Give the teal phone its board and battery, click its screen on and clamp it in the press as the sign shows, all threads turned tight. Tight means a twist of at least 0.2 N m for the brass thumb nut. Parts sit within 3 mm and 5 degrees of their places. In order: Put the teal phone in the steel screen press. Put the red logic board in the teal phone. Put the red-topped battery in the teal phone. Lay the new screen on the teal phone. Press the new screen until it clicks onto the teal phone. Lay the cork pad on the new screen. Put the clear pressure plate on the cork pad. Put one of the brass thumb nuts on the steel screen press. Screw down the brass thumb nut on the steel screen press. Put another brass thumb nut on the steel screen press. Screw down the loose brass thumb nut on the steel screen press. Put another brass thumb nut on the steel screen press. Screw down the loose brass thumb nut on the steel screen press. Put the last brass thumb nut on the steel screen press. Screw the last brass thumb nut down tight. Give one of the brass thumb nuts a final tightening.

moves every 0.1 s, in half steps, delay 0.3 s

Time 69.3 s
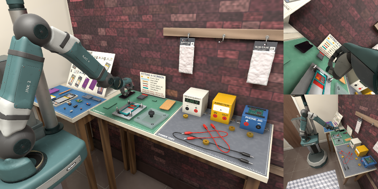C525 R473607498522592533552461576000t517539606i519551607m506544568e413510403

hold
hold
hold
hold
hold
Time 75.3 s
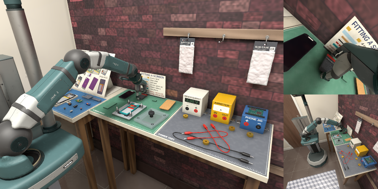C525 R491627529500600501556499583044t515506624i516587625m507543567e431543435

R497454496
R485448480
R473448461
R460466441
R452486430
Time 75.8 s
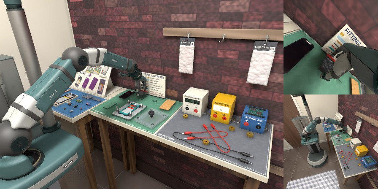C525 R491619528500600501556499583044t515506624i516587625m507543567e430540433

R447498422
R445498421
R445500423
R447500422t501506500i499495500m500501499
R447500422
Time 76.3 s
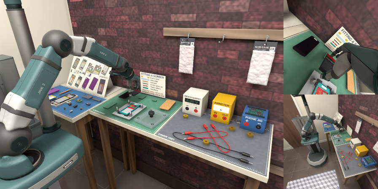C525 R479613512501600501556498583044t515506624i516587625m507543567e422523421

R450498424
R457500437
R468500454
R483500476
hold
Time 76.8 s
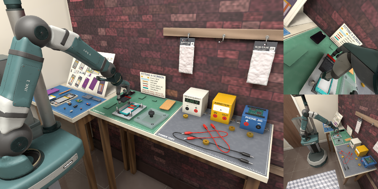C525 R466613492501600501556498583044t516506624i514587625m506544566e412511407

hold
R500500500
B501500500
B509500500
B521500500
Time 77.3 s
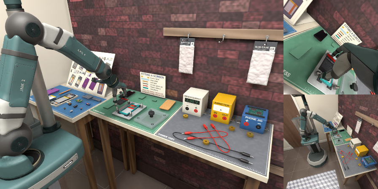C525 R463613487501600501556499583044t516506624i514587625m506544566e409508402

B528500500
B523500500
Rt499505500i501495500
hold
hold
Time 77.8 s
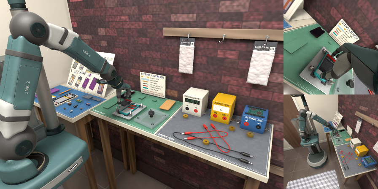C525 R471613481500600501556499583044t516506624i514587625m506544566e417508397

hold
hold
hold
R504520503
R509538505
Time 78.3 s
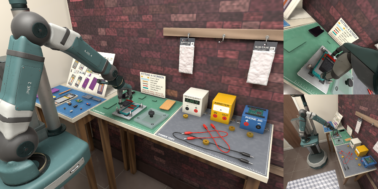C525 R470613482500600501556499583045t515506624i515587625m506544566e417508397

R506540503
R502530500
R500520498
R500516500
R500508500
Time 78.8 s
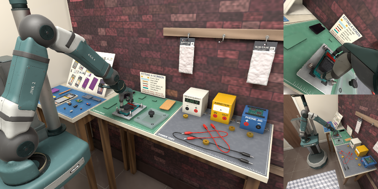C525 R471620482501600500556499583045t515506624i515587625m507544566e420511401

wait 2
Rt500504500i500496500
Rt500501500i500499500
Rt500499500i500501500
Rt500497500i500503500
Rt500494500i500505500
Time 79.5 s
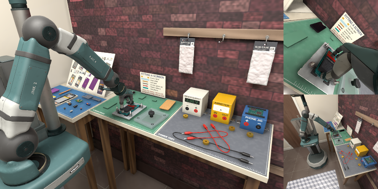C525 R471622482500600500557499583045t515506624i515587625m506544566e420511402

Rt500493500i500506500m500499504
Rm500500506
Rt501497500m500500506
Rm500500504
R500492500t501501500i501500500
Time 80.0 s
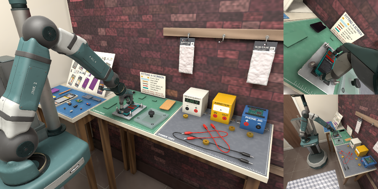C525 R471622482501600500556499583052t515501624i515592625m507544567e420512402

R500484500t500506500i501494500m500500502
Rt500513500i500487500
Rt500512500i500487500
Rt500512500i500494500
Rt500504500i500495500
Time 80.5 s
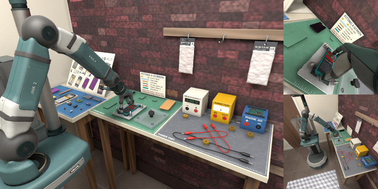C525 R471621482501600501556499583053t516500624i515593625m506543574e420511401

Rt500503500
Rt500498500i500499500
Rt500504500i500496500m500500498
Rt500502500i500499500m499500500
Rt500504500i500496500m500500499
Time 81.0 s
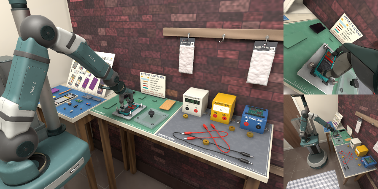C525 R471620482501600501556499583032t515514624i515579625m506544574e420511401

Rt499500500i500501500m500500501
R500504500
R500508500
R500512500
R500512500
hold
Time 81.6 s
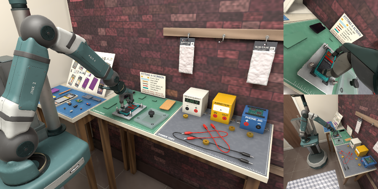C525 R471621482501600501556499583030t515516624i515578625m506544574e420511401

Rt501500500
hold
Rt501501500
R500504498
R500486498502500500500
R500468498504500497500
R499456496513500490500
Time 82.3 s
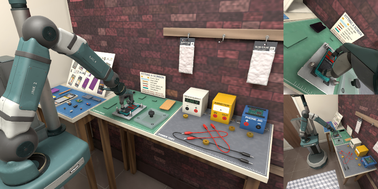C525 R471622482501600501556499583030t515516624i515578625m506544574e420511402

R497458496522500485500
R497462496528500482500
R496466497530500480500
R497468494530500480500
R497470494526500482500
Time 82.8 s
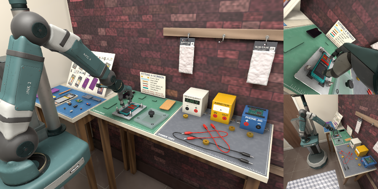C525 R471614482508599512556486582030t515516624i515578625m506544574e417508396

R497482496517500490500
hold
hold
hold
R500500500 B499500500
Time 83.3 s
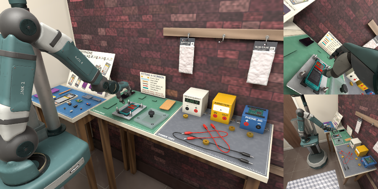C525 R471607482522592532553462576030t515516624i515578625m506544574e413506391

B491500500
B477500500
B461500500
R498500502500500498500 B449500500
R500500500 B444500500
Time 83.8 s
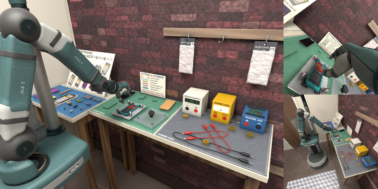C525 R470607483521592532553462576030t515516624i515578625m506544574e412506392

B447500500
B455500500
B467500500
B483500500
hold
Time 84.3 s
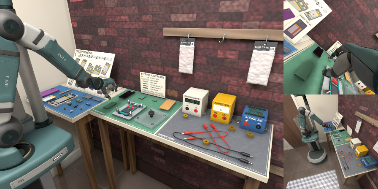C525 R446607500522592532552461576030t515516624i515578625m506544574e388506409

hold
hold
hold
hold
hold
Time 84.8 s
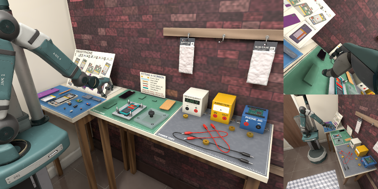C525 R443607502522592532552461576030t515516624i515578625m506544574e385506411

hold
Rt500499500i500501500
Rt499489501i500512499m500502507
Rt497473499i502532494m498518529
Rt500458488i504541487m497557539
Rt502462484i505535485m498580524
Rt500476485i504520489m500562505
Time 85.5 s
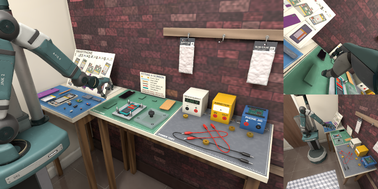C525 R443607502522592532552461576040t515510625i515586625m506545580e385506411

Rt500489491i502510493m501530494
Rm501511495
Rt501498497m500507496
R505500507498500500500t500505504i500495504m500497503
R518500530494500503500i500495504m500496504
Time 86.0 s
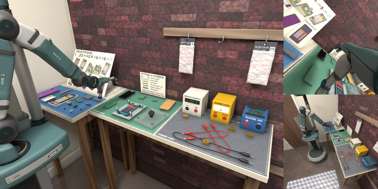C525 R443607502522592532552461576096t515465608i521629608m504626611e385506411

R531498554491500507500t500504504i500495504m500496504
R542500573489500510500t500503503i500496504m500496504
R547498582487498510500m500496504
R552500586485498508500t500502502i501497503
R552504586485498510500t500502501m500498501
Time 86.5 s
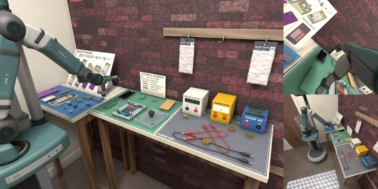C525 R448607510518594527553467578096t515469612i521624612m504625613e387508415

R547514582485500510500t500500499i500497501m500498500
R542530573483500510500t500499499i500499500m500499500
R532548558483498510500t500499500
R524558541485500510500t501501501m500501500
R516554528487500510500
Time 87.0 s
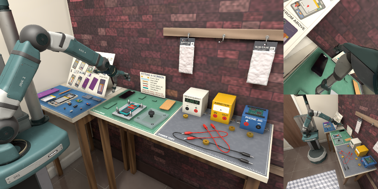C525 R460609531509599514555484582096t515472614i521619616m504620617e398519432

R510540517491500505500
R505520507496500503500
hold
hold
R502514502
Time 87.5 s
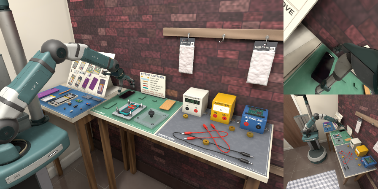C525 R465622539501600501555499583096t515473615i521620615m504620617e407535445

R504530503
R504534503
R502526502
R500516500
R500510500
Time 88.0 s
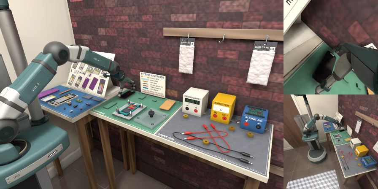C525 R465626540501600501555499583096t515473615i521620615m504620617e407536446

hold
hold
Rt500503502i500496503m500495504
Rt500505503
Ri500496503m500494504
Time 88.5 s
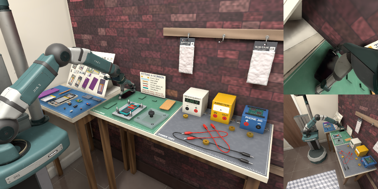C525 R466629540501600501555498583096t515473615i521620615m504620617e408538447

Ri500495503m500495502
Rt500502501
Rt500500499i500499500m500498500
hold
Rt500502500i500499500m500497501
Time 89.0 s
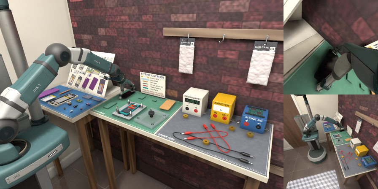C525 R466629540501600502555498583096t515477617i521615619m504615621e408538447

Rt500502501i500498501
hold
hold
R500492500
R498480500
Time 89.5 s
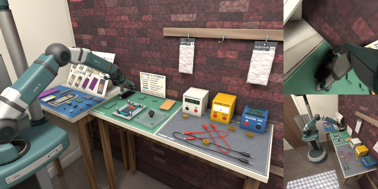C525 R466629540501600502555498583096t516478617i521615618m504615621e408538447

R500464500
R497454496
R489448481
R477446463
R464464440500502500500
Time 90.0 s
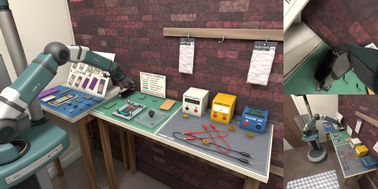C525 R465624540501600502555498583096t516478617i521615619m504615621e408537446

R454484427
R451498422
R451500420
R451500420t498501500
R451500422
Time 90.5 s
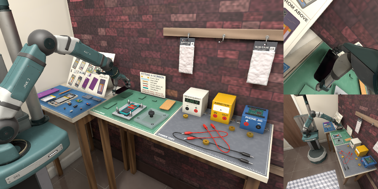C525 R456615525501600502556498583096t516478617i521615619m504615621e399521433

R459500435
R469500450498502502500
R482500472
hold
hold
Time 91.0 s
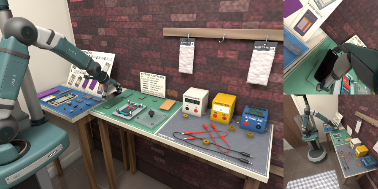C525 R446615508501600502556498583096t515479617i521615619m504615621e392512423

Rt501501501
B501500500
B509500500
B523500500
B539500500
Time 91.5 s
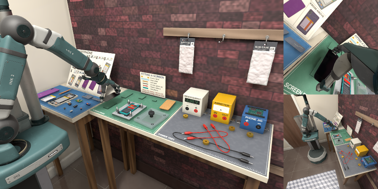C525 R444615505500600501557499582096t515478617i521615619m504615621e391510420

B551500500
B556500500
B555500500
B548500501
B536500501
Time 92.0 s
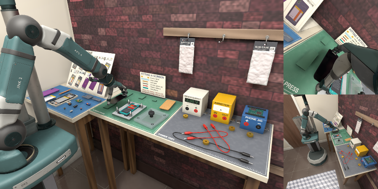C525 R458615495500600501557499582096t516478618i521615619m504614621e403510412

B519500500
hold
Rt499501500
hold
hold
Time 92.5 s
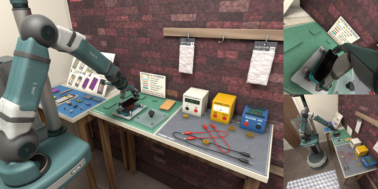C525 R473615485500600501557499582096t516478618i521615619m504614621e420510399

hold
hold
R501520504
R503538508
R503544506
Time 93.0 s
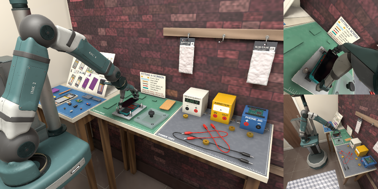C525 R473615485500600501557499582096t515478617i521615619m504614621e420510400

R500534502
R500522498
R500516500
R500508500
hold
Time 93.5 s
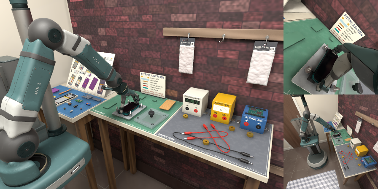C525 R474624486500600501557499582096t515478617i521615619m504614621e423513404

hold
R500502500500500500500t498501500i500499500m500499500
Rt501500500i500499500m500500501
Rt500498499i500502499m500502499
Rt506495497i500504497m500504497
Rt501496497i500504497
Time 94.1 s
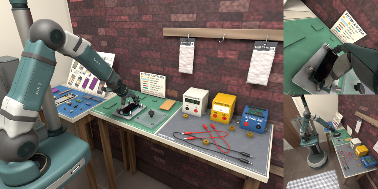C525 R474625486501600502557498582096t515479617i521615618m505615621e424514405

Rt498498498i500502498
Ri500501500m500503498
Ri500501500
Rt500499500
hold
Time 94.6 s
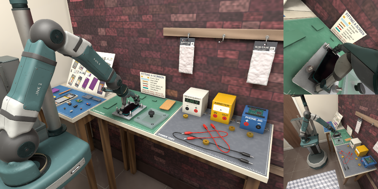C525 R474625486500600502557498582096t517475615i521619615m505619618e424514405

R500492500m499500500
R500480500
R500474498
R500474498
R500482500
hold
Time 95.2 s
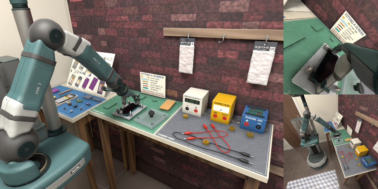C525 R474624486500600502557498582096t515474615i521620616m504621617e423513404

hold
Rt500502502i500494504m500493504
Rt500512507i500488508m500487508
Rt500512507i500488508m500487508
Ri500485506m500487505
